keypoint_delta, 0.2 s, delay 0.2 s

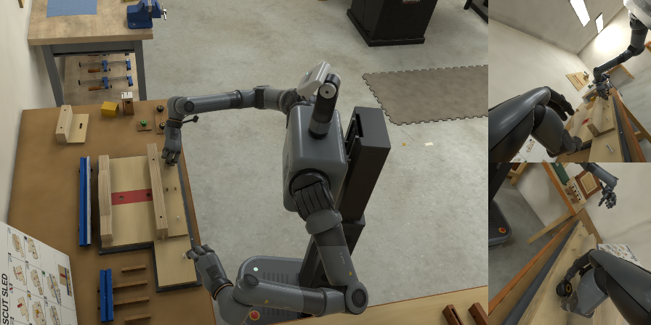R -185 1395 1321, -33 94 -11, 20 -5 -98, 14, tips 12 24 123, 25 65 124, 6 44 70, -13 40 62. L -22 1247 775, -35 75 57, 40 67 -63, 42, tips 16 -18 124, 26 -76 125, 6 -76 125, -15 -75 121. Base. Camera 1454, 6 72 69, 100 -8 0

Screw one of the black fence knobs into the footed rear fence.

R502499490502498507488500533t510530489i498475489m500500495r500500497 L500500500502503496498497502t500499500i500500500r500500500 B500500500
